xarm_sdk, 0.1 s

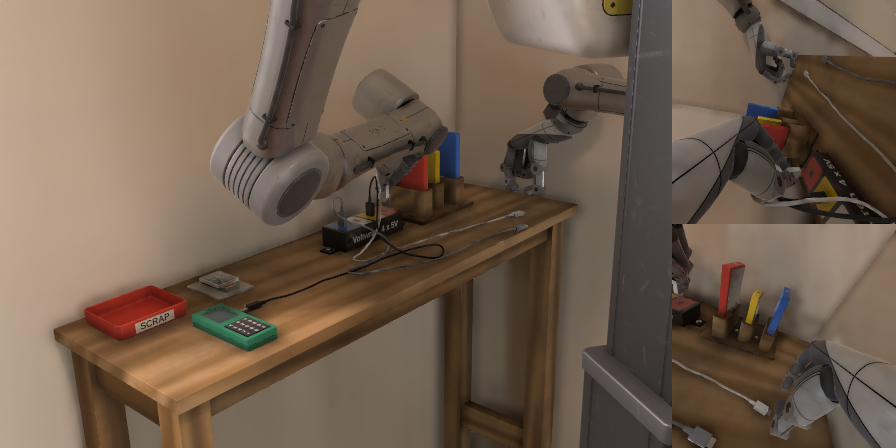R 712 -188 40, -5 16 -99, 94 33 1, 7, tips 17 34 122, 19 67 124, 7 47 80, -11 44 71. L 690 78 85, 51 29 -81, -53 84 -4, 0, tips 17 -43 133, 18 -60 135, 7 -48 68, -11 -46 60. Base. Camera -574 415 449, 93 -18 -31, -21 -98 -4
right.set_servo_cartesian([712.5, -187.9, 40.1, 179.4, -9.5, 109.2])
right.set_gripper_position(55)
right.move_thumb(16.9, 34.0, 122.5)
right.move_index(18.8, 67.0, 123.8)
right.move_middle(6.6, 46.8, 80.0)
right.move_ring(-10.8, 43.5, 71.1)
left.set_servo_cartesian([689.6, 77.9, 85.3, -177.5, 36.0, -146.2])
left.set_gripper_position(0)
left.move_thumb(17.4, -43.1, 132.9)
left.move_index(17.7, -60.4, 134.6)
left.move_middle(7.0, -48.4, 67.6)
left.move_ring(-11.0, -46.3, 59.7)
base.move(0.0, 0.0, 0.0)

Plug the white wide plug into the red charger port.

right.set_servo_cartesian([712.5, -188.0, 40.0, 179.5, -9.5, 109.2])
right.set_gripper_position(54)
right.move_thumb(17.1, 33.7, 122.6)
right.move_index(18.7, 67.1, 123.9)
right.move_middle(6.9, 47.1, 79.7)
right.move_ring(-10.8, 43.5, 71.2)
left.set_servo_cartesian([689.8, 78.7, 82.8, -177.7, 36.2, -146.6])
left.move_thumb(21.4, -76.6, 115.7)
left.move_index(24.7, -27.0, 116.0)
left.move_middle(7.0, -48.5, 67.5)
base.move(0.0, 0.1, 0.0)
